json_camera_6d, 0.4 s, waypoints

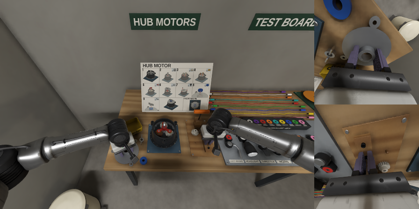R 254 182 628, 0 70 72, -100 -1 0, 9. L -151 224 606, 0 70 72, -88 34 -33, 39. Base. Head 0 46. Camera 610, 0 -70 -72
{"right": {"position": [0.254, 0.182, 0.628], "rotation": [-0.007, 0.718, -0.696, -1.000, -0.006, 0.004], "gripper": 0.009}, "left": {"position": [-0.151, 0.224, 0.606], "rotation": [0.476, 0.630, -0.614, -0.880, 0.341, -0.331], "gripper": 0.039}, "base": [0.000, 0.000, 0.000], "head": [0.000, 0.801]}

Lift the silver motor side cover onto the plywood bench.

{"right": {"position": [0.254, 0.183, 0.629], "rotation": [-0.007, 0.718, -0.696, -1.000, -0.006, 0.004], "gripper": 0.028}, "left": {"position": [-0.151, 0.224, 0.607], "rotation": [0.475, 0.630, -0.614, -0.880, 0.341, -0.331], "gripper": 0.054}, "base": [0.000, 0.000, 0.000], "head": [0.000, 0.800]}
